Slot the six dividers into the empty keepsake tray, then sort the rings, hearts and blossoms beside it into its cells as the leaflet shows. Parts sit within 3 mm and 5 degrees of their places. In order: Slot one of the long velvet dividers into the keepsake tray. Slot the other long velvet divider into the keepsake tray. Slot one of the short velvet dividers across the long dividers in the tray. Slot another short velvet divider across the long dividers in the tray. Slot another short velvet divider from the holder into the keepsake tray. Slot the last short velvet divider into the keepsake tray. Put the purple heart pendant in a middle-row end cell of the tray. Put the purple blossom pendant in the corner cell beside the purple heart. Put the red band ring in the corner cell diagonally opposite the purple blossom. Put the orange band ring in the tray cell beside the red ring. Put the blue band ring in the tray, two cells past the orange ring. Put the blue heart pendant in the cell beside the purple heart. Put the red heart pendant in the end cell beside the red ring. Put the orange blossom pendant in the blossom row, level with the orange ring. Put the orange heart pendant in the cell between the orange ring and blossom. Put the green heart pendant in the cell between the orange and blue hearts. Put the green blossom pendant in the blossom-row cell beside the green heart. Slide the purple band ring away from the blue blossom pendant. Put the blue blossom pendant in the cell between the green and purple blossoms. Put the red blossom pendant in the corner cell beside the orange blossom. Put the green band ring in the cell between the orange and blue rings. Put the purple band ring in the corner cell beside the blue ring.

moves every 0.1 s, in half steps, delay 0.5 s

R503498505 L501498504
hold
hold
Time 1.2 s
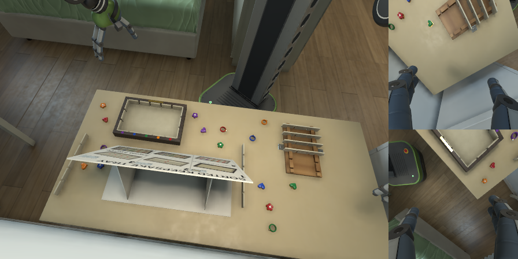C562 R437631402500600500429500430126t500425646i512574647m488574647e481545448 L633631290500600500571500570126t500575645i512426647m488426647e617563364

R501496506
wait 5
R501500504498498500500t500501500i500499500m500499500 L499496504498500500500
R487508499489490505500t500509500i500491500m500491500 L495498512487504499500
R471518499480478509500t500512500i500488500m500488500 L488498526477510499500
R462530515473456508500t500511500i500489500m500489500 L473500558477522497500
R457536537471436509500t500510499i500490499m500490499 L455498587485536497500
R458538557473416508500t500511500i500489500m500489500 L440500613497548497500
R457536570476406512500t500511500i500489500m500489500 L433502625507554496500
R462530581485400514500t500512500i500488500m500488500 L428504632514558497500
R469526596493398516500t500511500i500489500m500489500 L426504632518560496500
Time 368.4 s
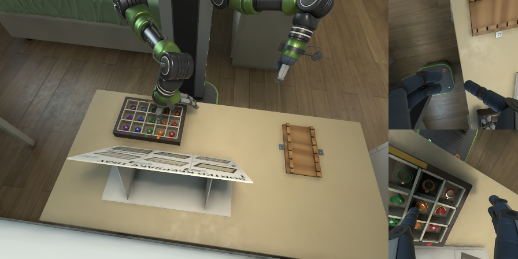C562 R489670359525596511589473537126t500425646i512574647m488574647e448612435 L578641380500600500460500408036t500527629i512474631m488474631e533614459

R436492466
R437498468
R451498475
R471500488
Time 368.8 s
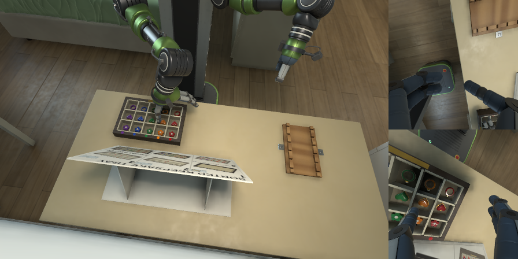C562 R488666358525596510589473537126t500425645i512574647m488574647e448612434 L578641380500600500460500408036t500527629i512474631m488474631e533614459

R486500495
R496500501
hold
hold
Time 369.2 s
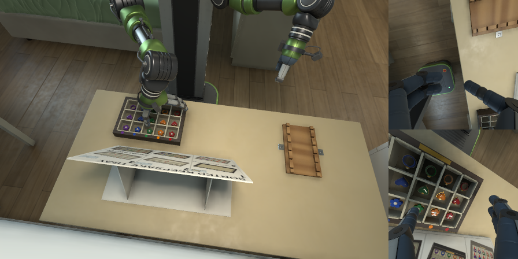C562 R478665353526596511589472537126t500425645i512574647m488574647e446612433 L578641380500600500460500408036t500527629i512474631m488474631e533614459

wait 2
R506484509
R518470516
R547466534
R574474550
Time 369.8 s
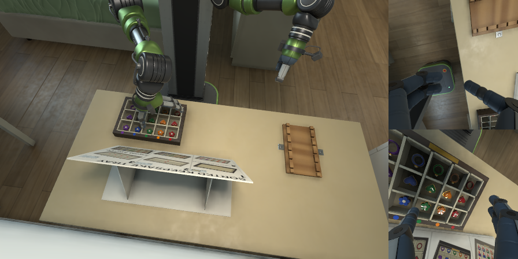C562 R476665351525596511589473537126t500425645i512574647m488574647e445612432 L578641380500600500460500408036t500527629i512474631m488474631e533614459

R598486565
R610494573500502498500
R607506571
R593514562
R564524544502500500500
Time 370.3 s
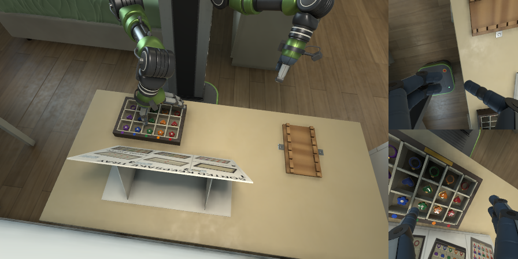C562 R479661354525596510589473537126t500425645i512574647m488574647e446612433 L578641380500600500460500408036t500527629i512474631m488474631e533614459

R537530524
R515532511
R503528505
R499522502
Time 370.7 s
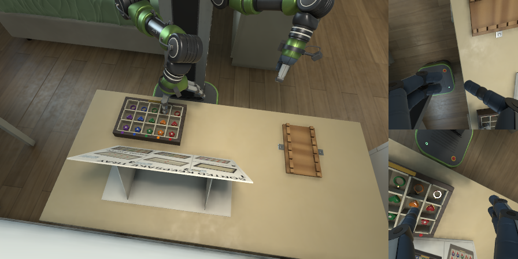C562 R497660365525596509589473536126t500425645i512574647m488574647e450612436 L578641380500600500460500408036t500527629i512474631m488474631e533614459

R499518502
R499514502
R499512502
R499512502
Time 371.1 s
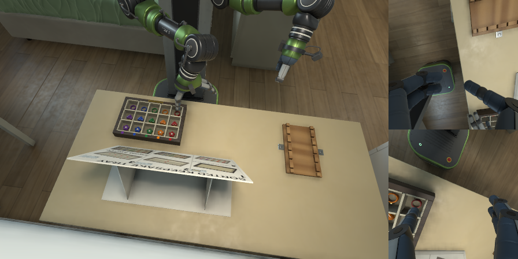C562 R506665371525596510589473536126t500425645i512574647m488574647e452612437 L578641380500600500460500408036t500527629i512474631m488474631e533614459

R498510500
R498508500
R498506500
hold
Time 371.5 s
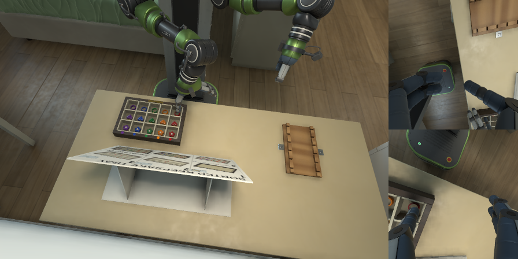C562 R506669371525596510589472536126t500425645i512574647m488574647e452612437 L578641380500600500460500408036t500527629i512474631m488474631e533614459

hold
hold
R496500501
R494500501
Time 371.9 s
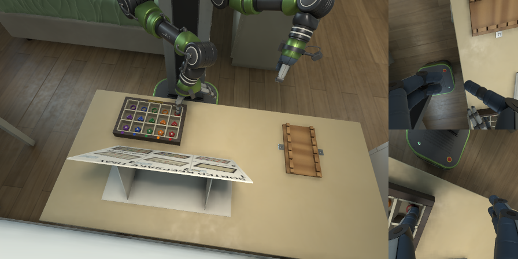C562 R506671371526596510589472536126t500425645i512574647m488574647e452612437 L578641380500600500460500408036t500527629i512474631m488474631e533614459

R492500502
R492500502
R494500501
R498502500
hold
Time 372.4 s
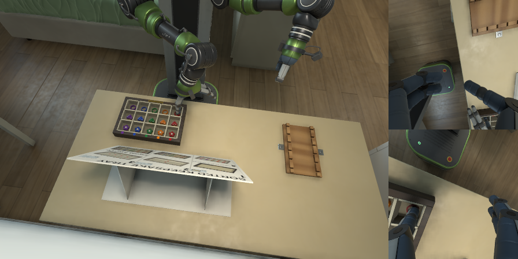C562 R506671371525596510589473536126t500425645i512574647m488574647e452612437 L578641380500600500460500408036t500527629i512474631m488474631e533614459

R499502502500498500500
R496500509500488500500
R493500514500478500500
R490498519500470500500
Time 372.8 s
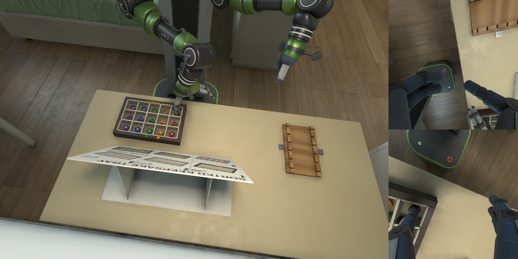C562 R505671371526596510589472536126t500425645i512574647m488574647e451612438 L578641380500600500460500408036t500527629i512474631m488474631e533614459

R488498519500468500500
R491500514500478500500
R496498507
R499496502
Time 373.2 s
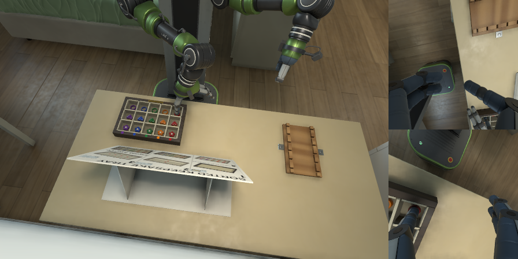C562 R505672371525596511588472540126t500425645i512574647m488574647e451612438 L578641380500600500460500408036t500527629i512474631m488474631e533614459

R499492502
R500488502
R501484504
R501478504
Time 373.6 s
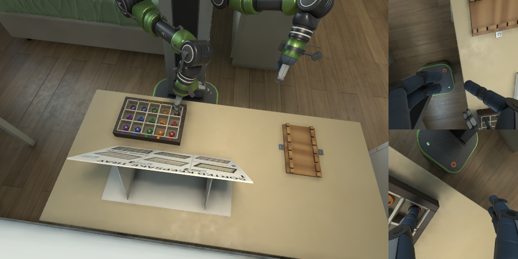C562 R503672374523596515580472553126t500425645i512574647m488574647e449613441 L578641380500600500460500408036t500527629i512474631m488474631e533614459

R498474500
R496474491
R491474478
R486482456
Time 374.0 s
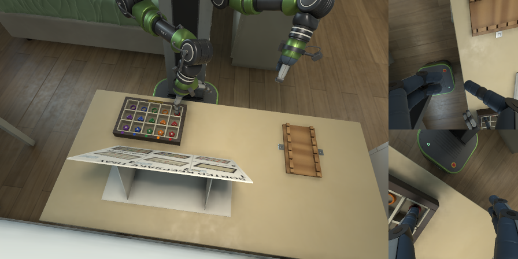C562 R504670374523596516580472553126t500425645i512574647m488574647e449613441 L578641380500600500460500408036t500527629i512474631m488474631e533614459

R479490437
R476496425
R476498425
R480498441
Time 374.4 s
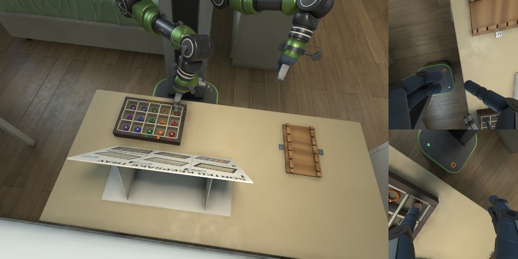C562 R503666373523596515580473553126t500425645i512574647m488574647e449613440 L578641380500600500460500408036t500527629i512474631m488474631e533614459

R486498456
R493498477
R496498491
hold
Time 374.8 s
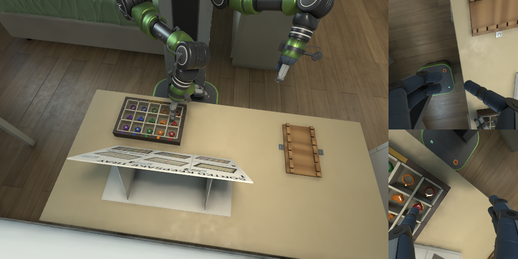C562 R500665362523596516580472553126t500425645i512574647m488574647e451611434 L578641380500600500460500408036t500527629i512474631m488474631e533614459

hold
hold
hold
hold
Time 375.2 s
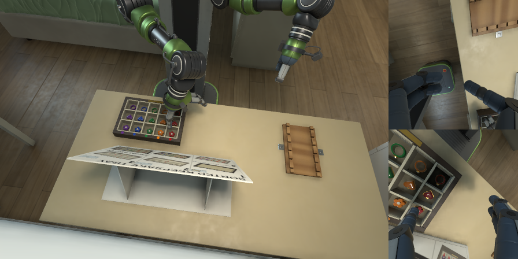C562 R498665355523596516580472553126t500425645i512574647m488574647e453609428 L578641380500600500460500408036t500527629i512474631m488474631e533614459

R503494505500514498500
R508490508500530498500
R515490513500550500500
R520496516500560500500
R520504516500556500500
R515510513500544500500
R508510508500526500500
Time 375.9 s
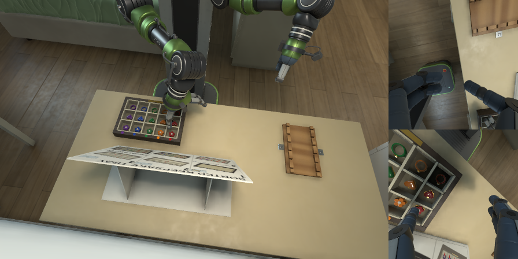C562 R498664354523596515581472552126t500425645i512574647m488574647e453609428 L578641380500600500460500408036t500527629i512474631m488474631e533614459

R503510503500512500500
R499508502
R499510502
R499514502
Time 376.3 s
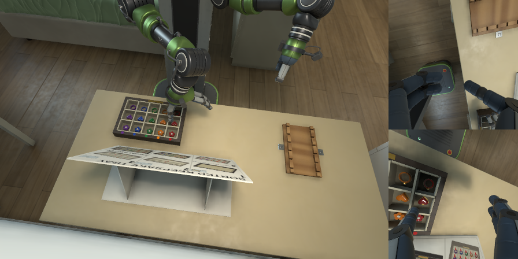C562 R501664356527596506593472523126t500425645i512574647m488574647e454609429 L578641380500600500460500408036t500527629i512474631m488474631e533614459

R499518502
R499516502
R497514505
R497514505
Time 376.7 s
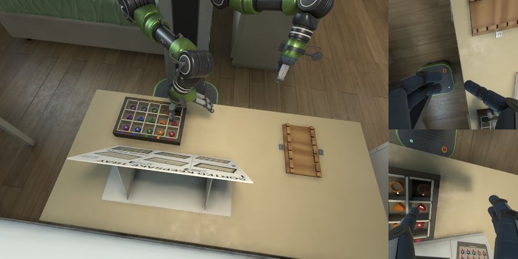C562 R502666357528596503595472512126t500425645i512574647m488574647e455609429 L578641380500600500460500408036t500527629i512474631m488474631e533614459

R497514507
R499510504
R499506504
R500502502
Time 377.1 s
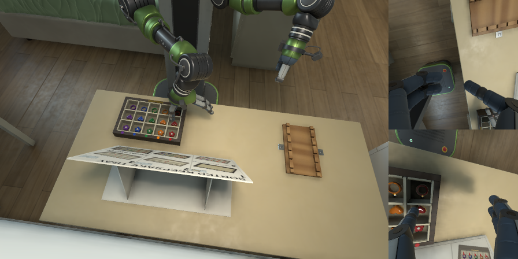C562 R502669357528596503595472512126t500425645i512574647m488574647e455609429 L578641380500600500460500408036t500527629i512474631m488474631e533614459

R502502501
R504500501
R504500501
R504498501
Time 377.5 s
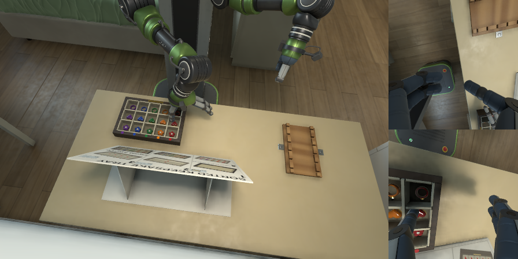C562 R502671358528596503595472512126t500425645i512574647m488574647e454609429 L578641380500600500460500408036t500527629i512474631m488474631e533614459

R504498501
R504498501
hold
R502498501
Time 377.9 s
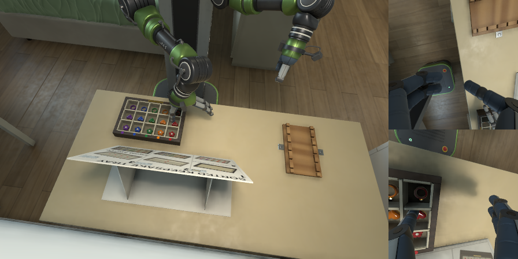C562 R503672358527596503595472512126t500425645i512574647m488574647e455609429 L578641380500600500460500408036t500527629i512474631m488474631e533614459

hold
R499496502
R497492503
R496488501
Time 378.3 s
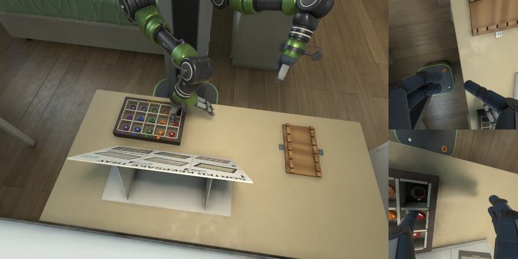C562 R504672358527596503595472512126t500425645i512574647m488574647e455609428 L578641380500600500460500408036t500527629i512474631m488474631e533614459

R498482499
R498478499
R497474497
R489474488
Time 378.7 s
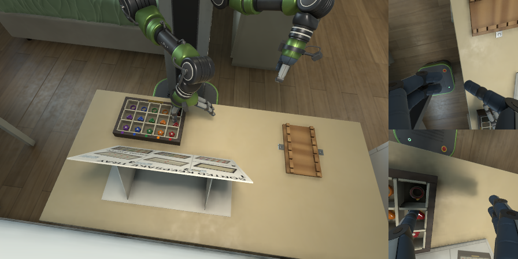C562 R504672358528596503595472512126t500425645i512574647m488574647e455609428 L578641380500600500460500408036t500527629i512474631m488474631e533614459

R479476474
R462484453
R453492439
R453498441
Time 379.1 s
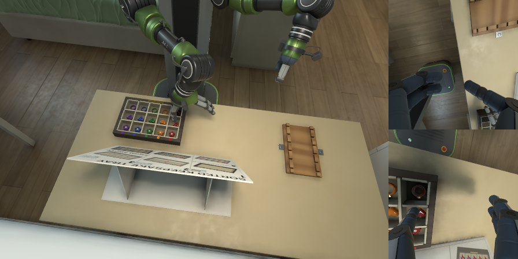C562 R504669357528596503595472512126t500425645i512574647m488574647e455609428 L578641380500600500460500408036t500527629i512474631m488474631e533614459

R462498453
R477498473
hold
hold
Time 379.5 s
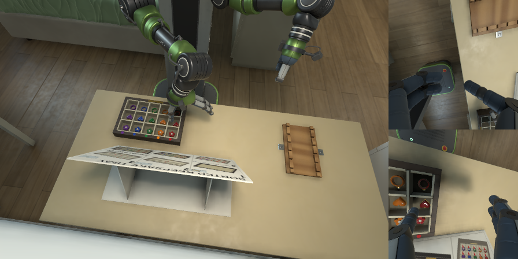C562 R501665353528596503595472512126t500425645i512574647m488574647e455608426 L578641380500600500460500408036t500527629i512474631m488474631e533614459

R499498502
hold
hold
hold
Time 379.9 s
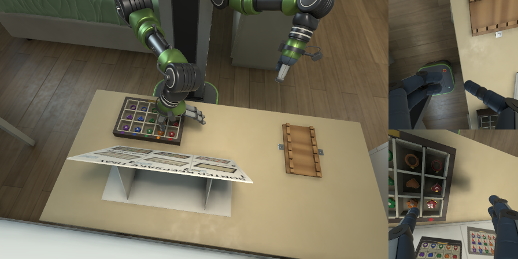C562 R494665344528596504595472512126t500425645i512574647m488574647e455606420 L578641380500600500460500408036t500527629i512474631m488474631e533614459

R498484509500490500500
R496468517500478500500
R495464532500454500500
R494472545500434500500
R492484553500414500500
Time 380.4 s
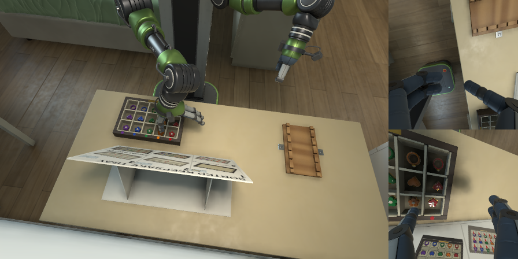C562 R494665343528596503595472512126t500425645i512574647m488574647e455606420 L578641380500600500460500408036t500527629i512474631m488474631e533614459

R490492560500404500500
R488498564500398500500
R490502564500398500500
R491510560500404500500
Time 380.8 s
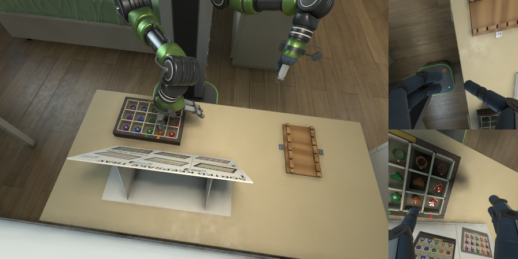C562 R493660347527596508592472529126t500425645i512574647m488574647e454607422 L578641380500600500460500408036t500527629i512474631m488474631e533614459

R492516551500416500500
R493526539500438500500
R496532526500462498500
R497528513500482498500
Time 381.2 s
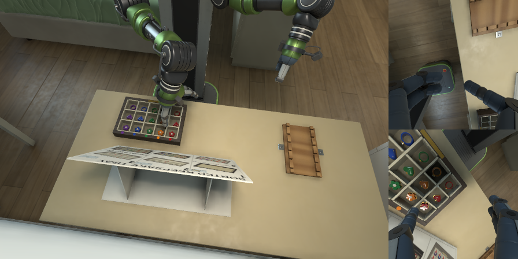C562 R492659358517596522560472575126t500425645i512574647m488574647e450611431 L578641380500600500460500408036t500527629i512474631m488474631e533614459

R499518506
R499512502
R499510502
R499514502
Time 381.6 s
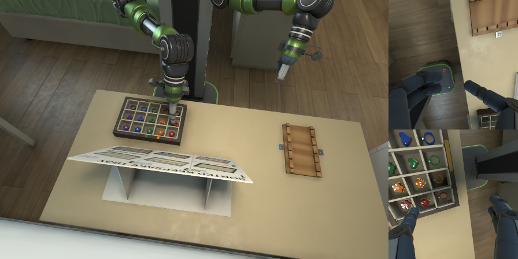C562 R490662366505596527518472594126t500425645i512574647m488574647e446613440 L578641380500600500460500408036t500527629i512474631m488474631e533614459

R499516502
R498518500
R500514498
R500512498
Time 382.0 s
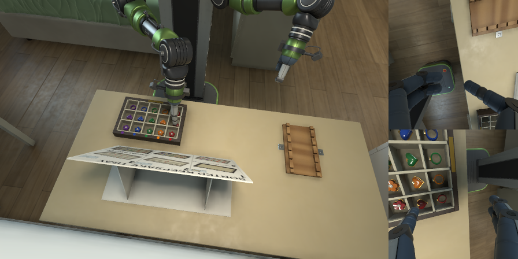C562 R490666367504596527513472595126t500425645i512574647m488574647e445614442 L578641380500600500460500408036t500527629i512474631m488474631e533614459

R500510498
R498508499t500499500
R498504499
R496502501
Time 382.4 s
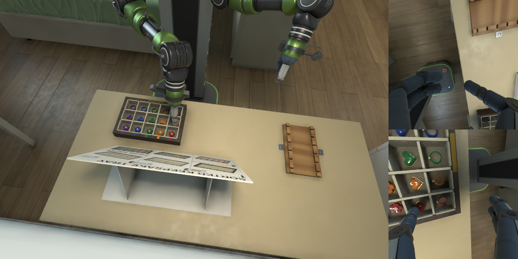C562 R490669367504596527513472595126t500425645i512574647m488574647e444614442 L578641380500600500460500408036t500527629i512474631m488474631e533614459

Rt500497499
R495500503
Rt500497498
Rt500497498
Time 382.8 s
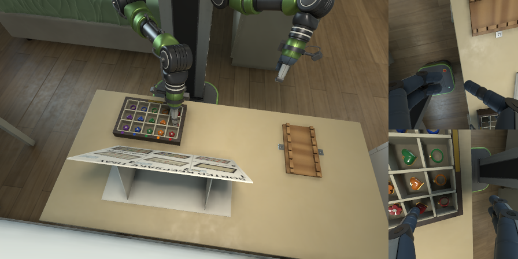C562 R490671366504596527513472595126t500427646i512574647m488574647e445614441 L578641380500600500460500408036t500527629i512474631m488474631e533614459

Rt500496498
hold
hold
R498498500
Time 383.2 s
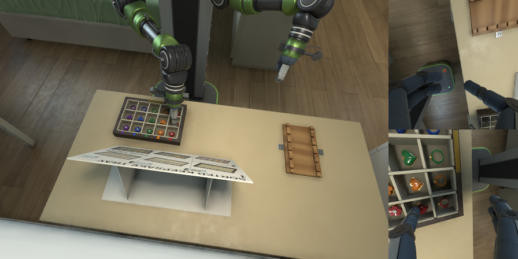C562 R490671367504596527513472595126t500426646i512574647m488574647e444614442 L578641380500600500460500408036t500527629i512474631m488474631e533614459

R496498501t500496498
R494498501
R493500504
R493500504
hold
R497498503t500496499
hold
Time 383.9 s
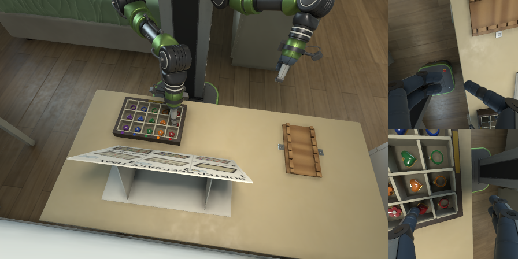C562 R489671367504596528513472595126t500426646i512574647m488574647e444614442 L578641380500600500460500408036t500527629i512474631m488474631e533614459

R498496500t500497499
R498492500
R498488499
R500484500
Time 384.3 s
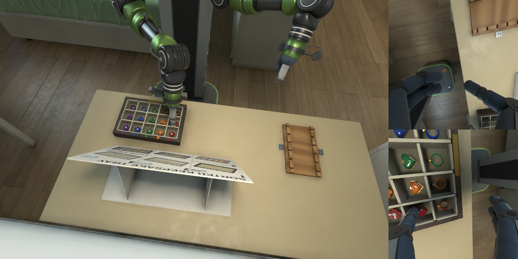C562 R488671367504596527513472595126t500425645i512574647m488574647e444614442 L578641380500600500460500408036t500527629i512474631m488474631e533614459

R500480500
R502476500
R506474492
R516476480t500498498
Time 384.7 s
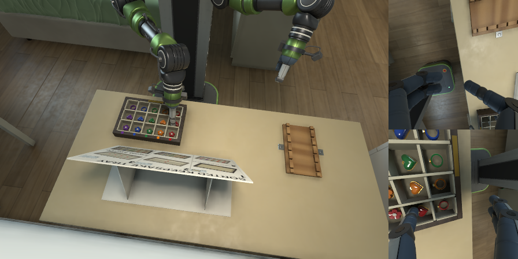C562 R488671367504596528513472595126t500424646i512574647m488574647e444614443 L578641380500600500460500408036t500527629i512474631m488474631e533614459

R530482460
R539492450t500501500
R538496452t500502501
R528498463
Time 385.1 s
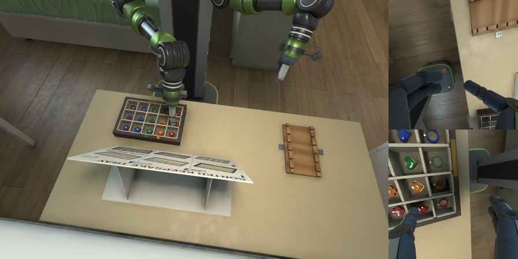C562 R488668367504596528513472595126t500424646i512574647m488574647e444614442 L578641380500600500460500408036t500527629i512474631m488474631e533614459

R516498480
hold
hold
hold
